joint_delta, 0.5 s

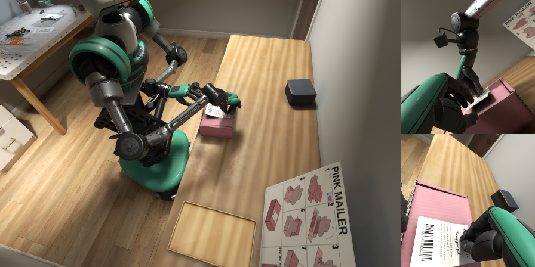R joints 40 49 -35 110 70 -67 -15, 494 -141 889, 4 5 -100, 58 81 6, 0, tips 15 43 123, 21 51 126, 4 48 125, -12 51 122, -28 90 109. L joints 43 7 -93 116 -46 -100 76, 362 -130 909, 69 -6 -72, -71 10 -70, 15, tips 15 -32 124, 21 -62 125, 4 -62 126, -13 -62 121, -27 -65 109. Torso joints 242. Base. Camera 474 -821 1591, -9 61 -79, 100 8 -6

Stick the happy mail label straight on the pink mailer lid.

R495496495491496507493501t501511496i499492497m501498499r500500500l500500500 L505520505516501505496506t500506500i500495500m500494499r500494500l500495500 B500500500
